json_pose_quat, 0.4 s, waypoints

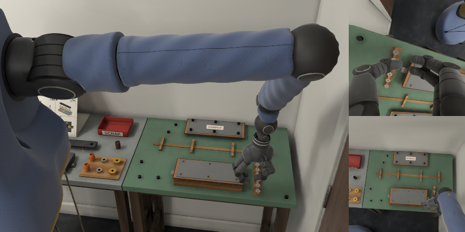R 328 -776 888, 0 10 -99, -13 99 10, 16, tips 0 -21 159, 15 17 160, -15 17 160. Base. Camera -705 -554 1909, 82 5 -57, 4 -100 -3
{"arm": {"position": [0.328, -0.776, 0.888], "rotation": [0.001, -0.065, 0.997, 0.052], "gripper": 0.016, "thumb": [0.000, -0.021, 0.159], "index": [0.015, 0.017, 0.160], "middle": [-0.015, 0.017, 0.160]}, "base": [0.000, 0.000, 0.000]}

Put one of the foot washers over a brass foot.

{"arm": {"position": [0.313, -0.803, 0.878], "rotation": [0.007, 0.051, 0.997, 0.061], "gripper": 0.014, "thumb": [0.000, -0.019, 0.159]}}
